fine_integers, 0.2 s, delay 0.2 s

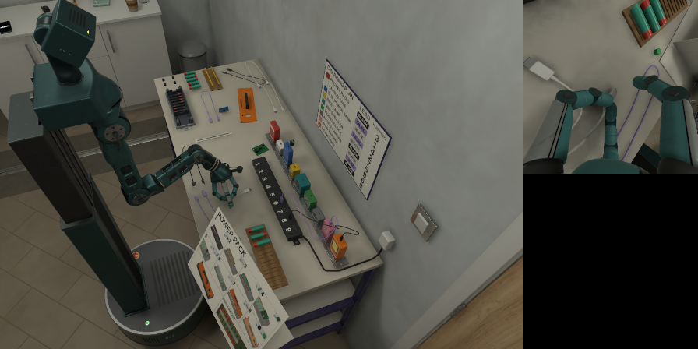R 417 -67 30, 10 -62 -78, -92 -36 17, 25, tips 0 -5 137, 40 23 153, -10 6 137. Base. Camera 204 -963 1298, 23 59 -77, 94 -35 1
41691,-6657,2997,21697,-13826,5974,2533,0,-543,13731,3991,2304,15304,-986,569,13676,0,0,0

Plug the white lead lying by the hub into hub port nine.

41664,-6687,3012,21702,-13838,5968,2826,0,-2443,13631,2195,1206,14004,-2086,1169,13676,-5,0,-5
